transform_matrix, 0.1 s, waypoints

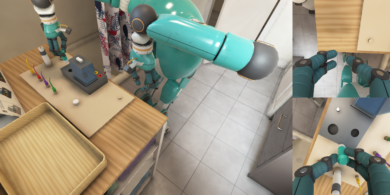R 518 -168 970, 0 -1 -100, 73 68 -1, 10, tips 0 -13 144, 12 13 146, -12 14 146. L 375 263 1016, 0 0 -100, 22 -98 0, 17, tips 0 18 146, 12 -16 147, -12 -16 146. Base. Camera 646 604 1451, -43 -49 -76, -78 62 4
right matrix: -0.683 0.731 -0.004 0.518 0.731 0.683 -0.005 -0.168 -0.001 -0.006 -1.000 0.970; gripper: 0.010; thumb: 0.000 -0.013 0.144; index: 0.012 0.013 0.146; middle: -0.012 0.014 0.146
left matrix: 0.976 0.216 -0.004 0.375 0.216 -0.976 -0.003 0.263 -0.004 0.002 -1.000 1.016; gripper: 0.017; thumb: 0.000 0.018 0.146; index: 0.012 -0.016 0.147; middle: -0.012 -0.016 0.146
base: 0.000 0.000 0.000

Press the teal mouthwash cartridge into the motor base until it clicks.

right matrix: -0.682 0.731 -0.002 0.520 0.731 0.682 0.003 -0.139 0.003 0.000 -1.000 0.960; gripper: 0.000; thumb: 0.000 0.017 0.125; index: 0.012 -0.013 0.133; middle: -0.012 -0.011 0.133
left matrix: 0.976 0.216 -0.006 0.374 0.216 -0.976 -0.003 0.263 -0.006 0.002 -1.000 1.016; index: 0.012 -0.017 0.147; middle: -0.012 -0.017 0.146
base: 0.000 0.000 -0.001
